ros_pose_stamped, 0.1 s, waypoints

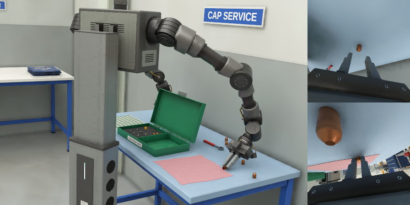R 158 -555 19, -70 28 -66, -37 -93 0, 13. L 572 -55 54, 1 -53 -85, 100 1 0, 38. Base. Camera -1343 -1088 659, 82 52 -23, 54 -84 5
right_pose: {position: {x: 0.1576, y: -0.5546, z: 0.0186}, orientation: {x: -0.893, y: 0.173, z: 0.407, w: 0.077}}
right_gripper: {position: 0.0133}
left_pose: {position: {x: 0.5715, y: -0.0551, z: 0.0537}, orientation: {x: 0.676, y: 0.684, z: -0.192, w: 0.195}}
left_gripper: {position: 0.0380}
base: {forward: 0.0000, left: 0.0000, turn_left: 0.000}

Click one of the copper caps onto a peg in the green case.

right_pose: {position: {x: 0.1592, y: -0.5535, z: 0.0406}, orientation: {x: -0.895, y: 0.200, z: 0.389, w: 0.088}}
right_gripper: {position: 0.0000}
left_pose: {position: {x: 0.5712, y: -0.0553, z: 0.0544}, orientation: {x: 0.676, y: 0.684, z: -0.192, w: 0.195}}
base: {forward: 0.0000, left: 0.0000, turn_left: -0.001}
